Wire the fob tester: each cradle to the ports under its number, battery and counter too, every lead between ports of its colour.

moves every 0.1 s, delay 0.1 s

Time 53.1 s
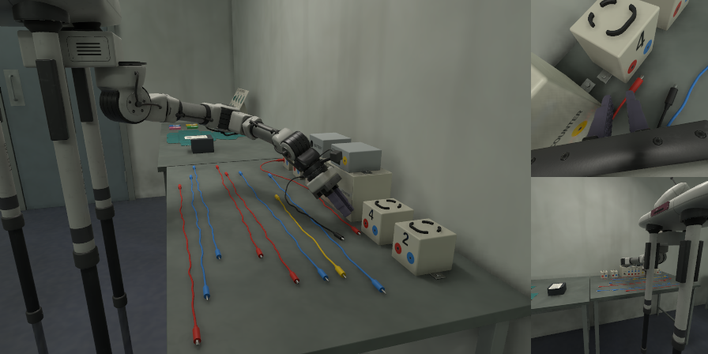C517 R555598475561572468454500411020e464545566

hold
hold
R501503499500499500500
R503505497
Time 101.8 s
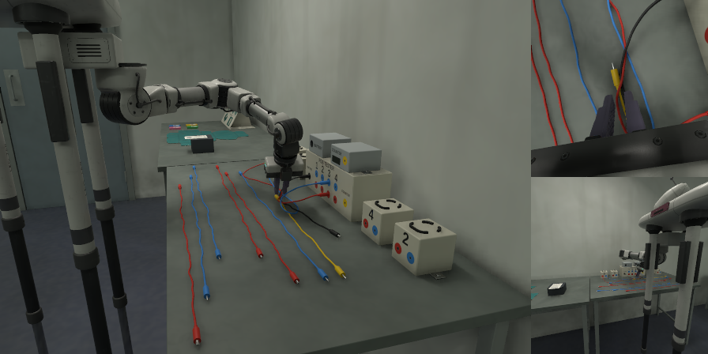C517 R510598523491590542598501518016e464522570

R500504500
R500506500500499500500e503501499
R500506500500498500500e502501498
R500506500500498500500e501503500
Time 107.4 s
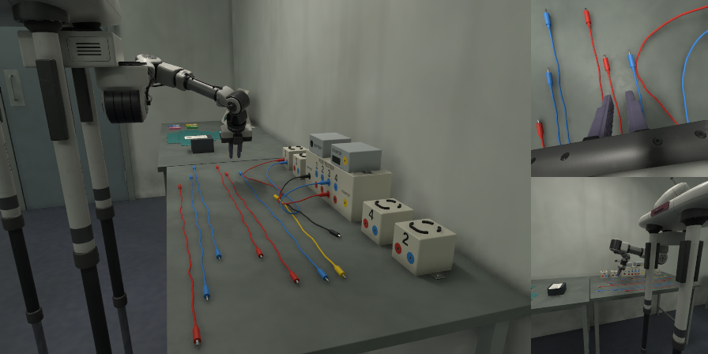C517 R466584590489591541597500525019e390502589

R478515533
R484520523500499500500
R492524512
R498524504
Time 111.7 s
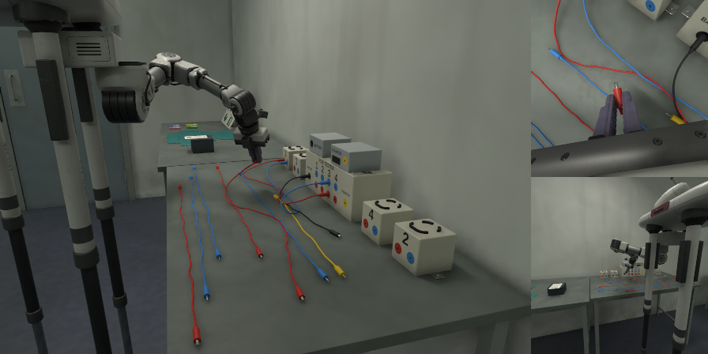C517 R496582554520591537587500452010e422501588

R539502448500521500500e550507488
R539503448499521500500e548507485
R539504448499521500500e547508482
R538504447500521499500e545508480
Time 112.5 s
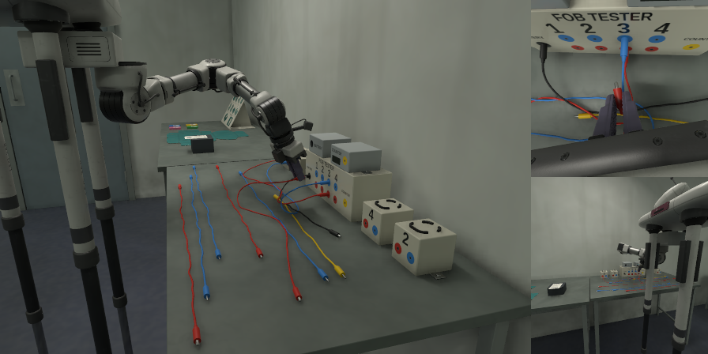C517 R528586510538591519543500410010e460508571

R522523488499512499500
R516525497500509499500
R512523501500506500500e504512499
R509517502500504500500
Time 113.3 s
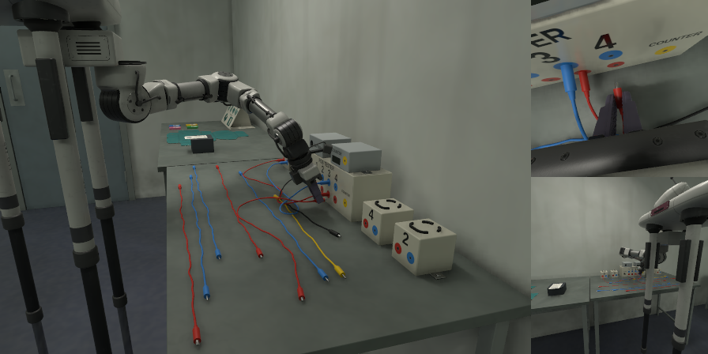C517 R539600506541591510525500403010e464517569

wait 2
R503500500
R507500500
R510500500
R512499500
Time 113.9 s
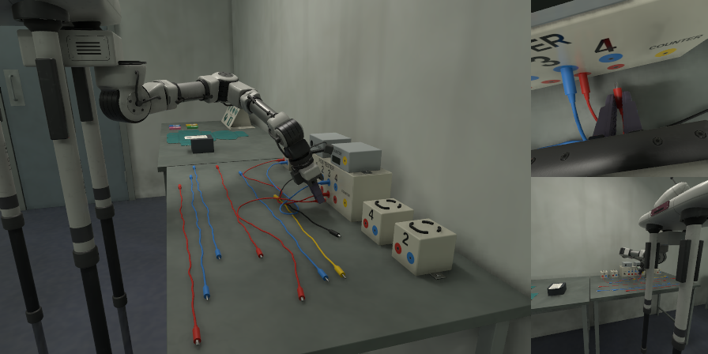C517 R541600506541591510525500403010e465517568

R511499501
R509500502500500499500
R508500502
R508500502e502498498
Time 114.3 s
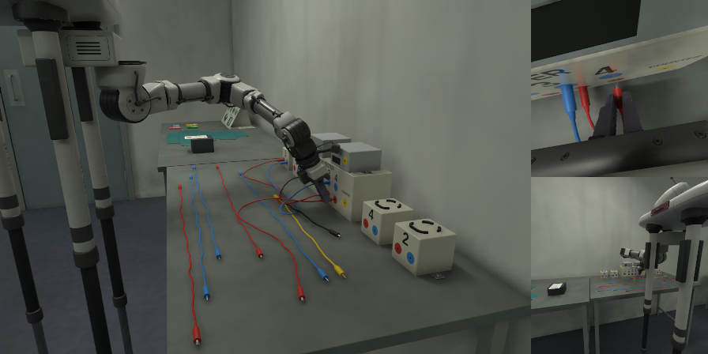C517 R545600506541591510525500403010e466518567

R509500503
R510500503
R511500504
R512500504
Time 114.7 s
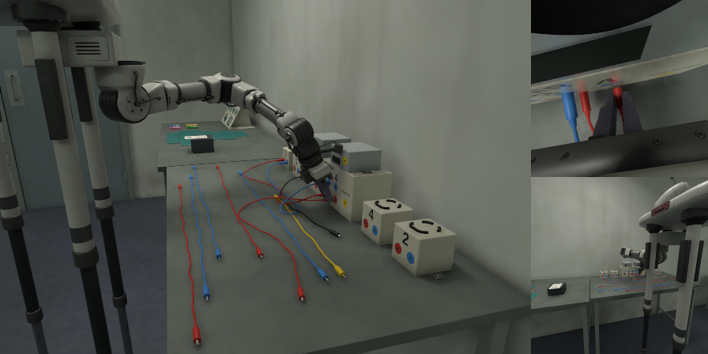C517 R546600507540591510525500403010e467518566

hold
hold
hold
R504499502
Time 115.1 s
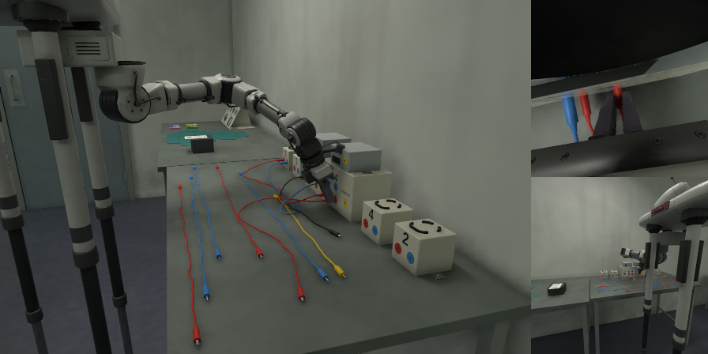C517 R547600507539591510525500403010e468518566

R500499501
R499499500
hold
hold
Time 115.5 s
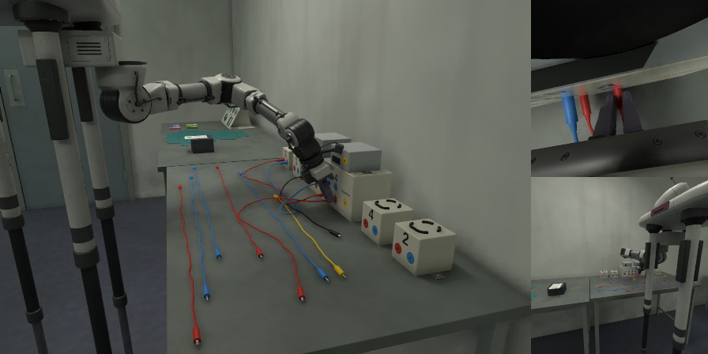C517 R547600507541590510525500403010e467518567

R499499500500500500510
hold
hold
hold
hold
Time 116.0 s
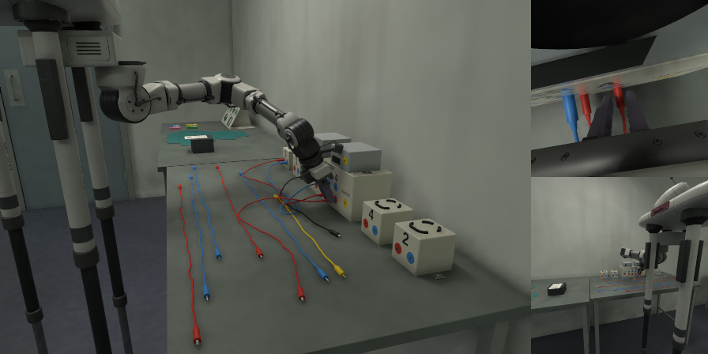C517 R547600507541590510525500403020e467518567

hold
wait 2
R497496499500499500500
R492491498500498500500
R486484497500497500500e496487502
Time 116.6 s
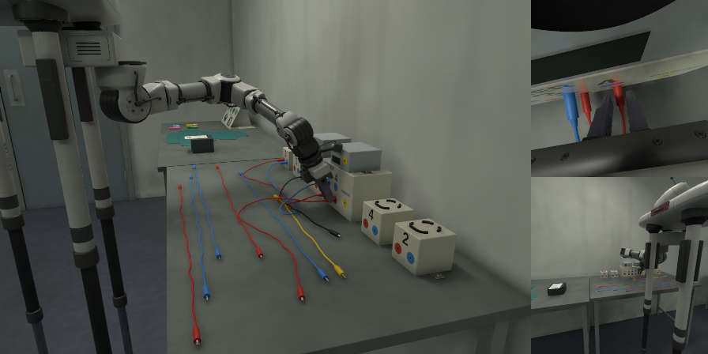C517 R546598506541590511526500403020e467518567

R480479496500496500500e494482503
R474475500500493500500
R470475509500490500500
R468480522500487501500
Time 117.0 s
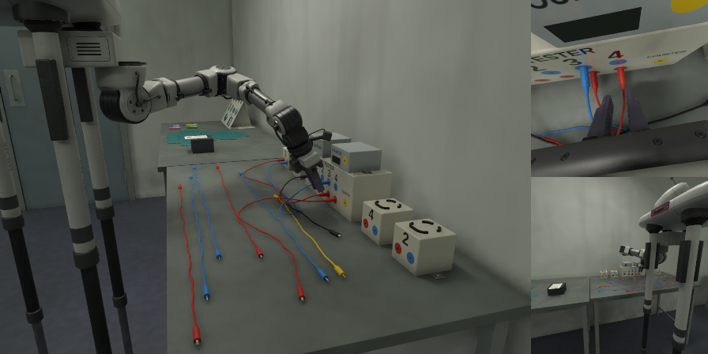C517 R537589506541590514534499406020e464511569

R468486535500484501500e472486518
R467492546500481500500e465487521
R466495554500479500500e459488522
R466496557500478501500e457492521
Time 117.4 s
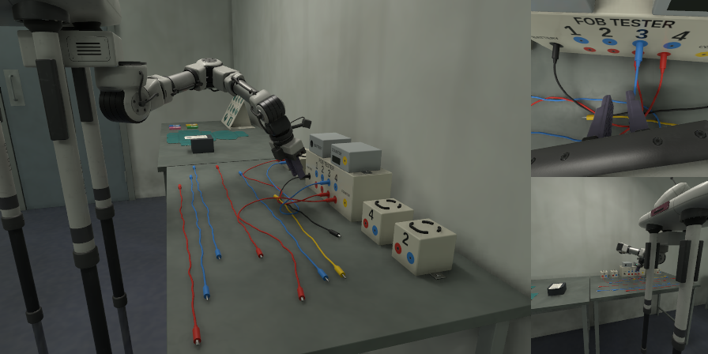C517 R521583526535590525559499420020e447504579

R467496557500478501500e455492519
R466497557500478500500e454493516
R466498557500478500500e454494513
R466499557501478501500e456496511
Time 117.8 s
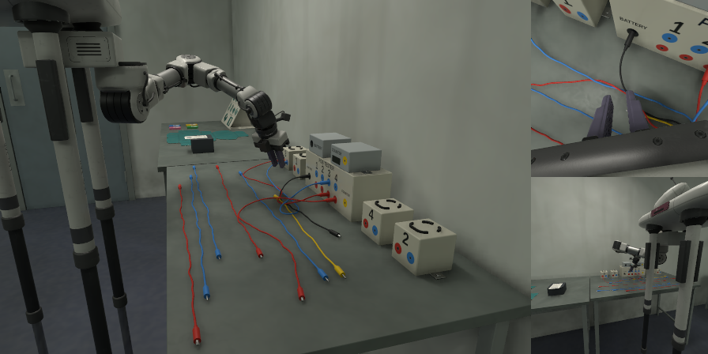C517 R508582547526591533580499440020e432502585

R466500557501479501500e457497508
R466502556500479500500e456498506
R465504556500478500500e460499503
R465504556500478500500e463500501
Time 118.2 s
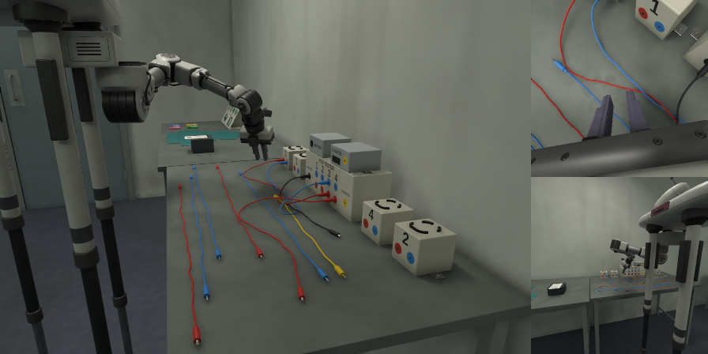C517 R494582572514591540595500468020e412501589

R466504555500478501500e467501500
R468506553500479501500e471503500
R471509548500480500500e477506500
R476515538501482500500e487508501
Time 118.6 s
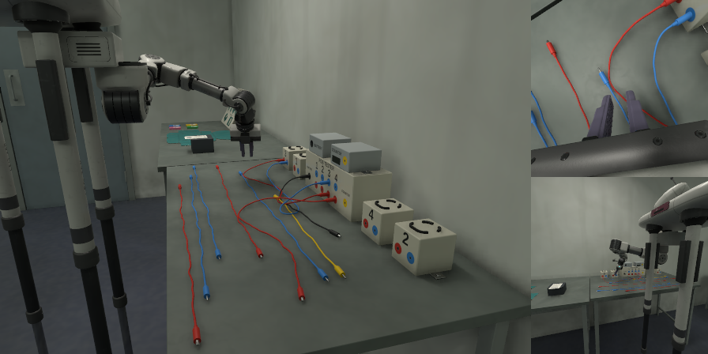C517 R478585597498591542600500503020e395502590

R483520527501484500500e497511502
R491523515500488500500
R496523507500491500500
R499519502500494500500
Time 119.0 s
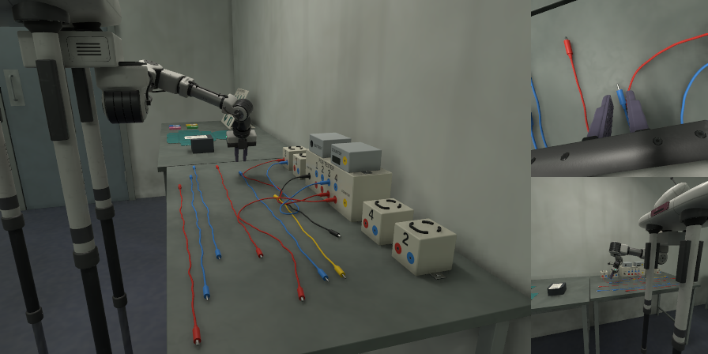C517 R473595605490591541597500523020e395508591

R500513500501497500500
hold
R500501499500500500500
hold
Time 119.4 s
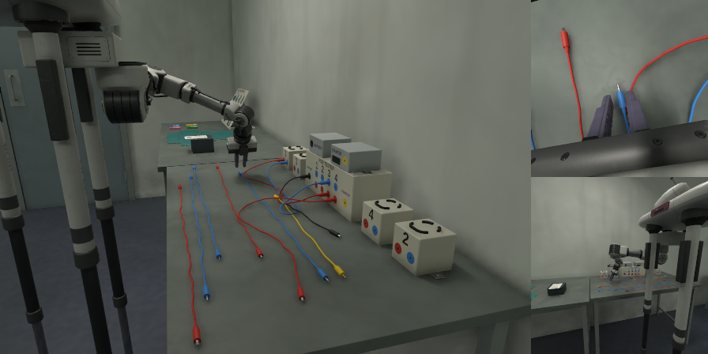C517 R473598605489591541597500525020e396511591

hold
R501503500499499500500
R501506500497499500497
R500511499496499499500
R499513498496499498500
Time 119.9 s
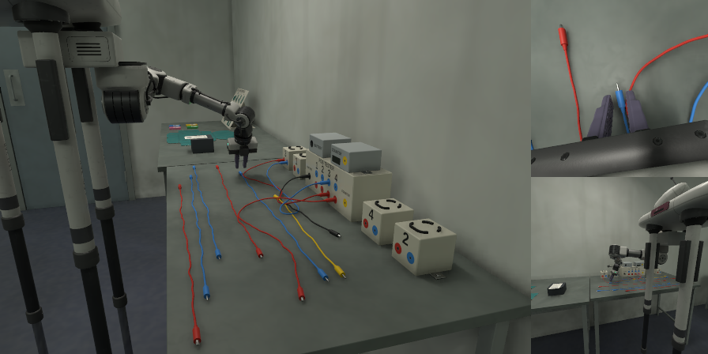C517 R473601605489592538596501527017e396513592

R499513499497499499500e498507501
R500510500498500500500e500504501
R500507500499500500500e503502500
R500505499
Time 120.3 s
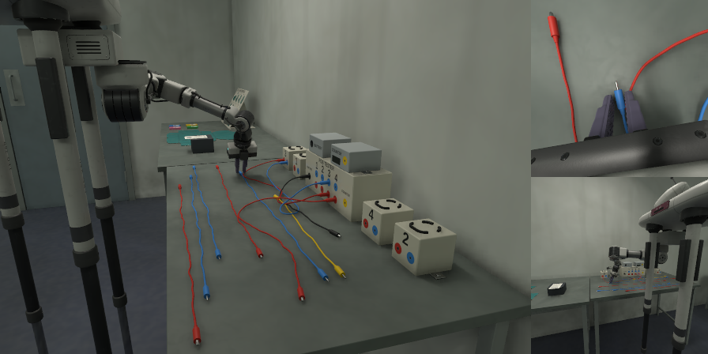C517 R473605605489593534596501527017e396515592

hold
hold
R500501500500500500483
hold
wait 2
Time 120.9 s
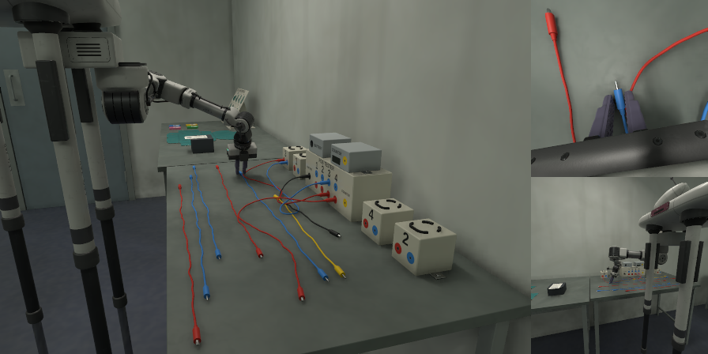C517 R473605605490593535596501527017e396515592

hold
hold
hold
hold
R500495500500501500500
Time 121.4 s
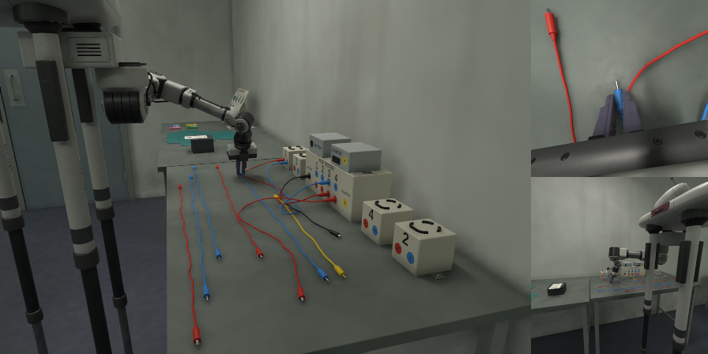C517 R473605605490593535596501527011e396515592

R500489500500502500500
R500479500500503500500
R500471500500504500500
R503466495500506500500e495477496
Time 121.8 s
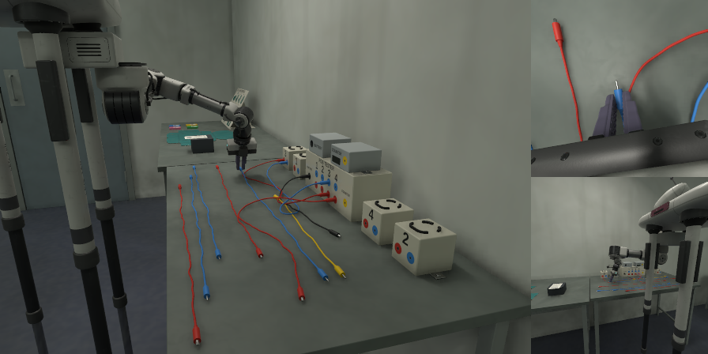C517 R473597605491593535597501523011e394511591

R507466489500509500500
R514471479500512500500
R520479468499515500500
R527486458499518500500e519492500
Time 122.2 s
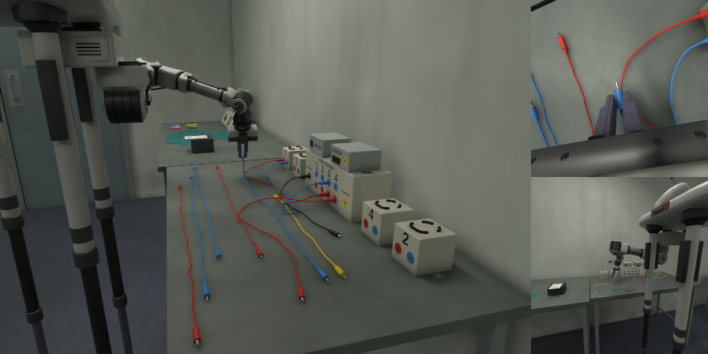C517 R479585596498593536600500506011e395504590

R532492450500520500500e529492500
R534494447500521500500e534496500
R534494446499522500500e535499499
R533494446499522500500e536499498
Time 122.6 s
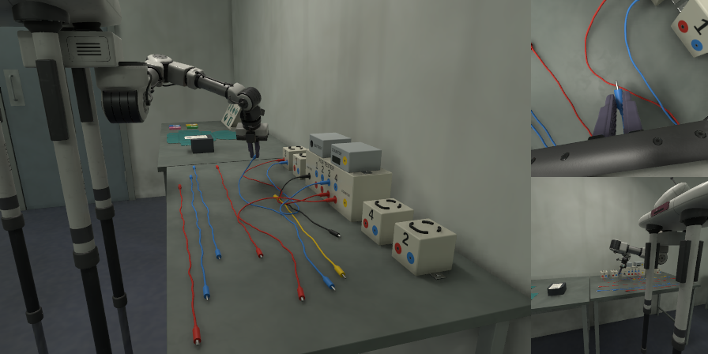C517 R491582577507593535598500479011e405502590

R533495446499521500500e540501496
R534497446500521500500e543502494
R534499445500522500500e544504492
R533500445499522500500e544504489
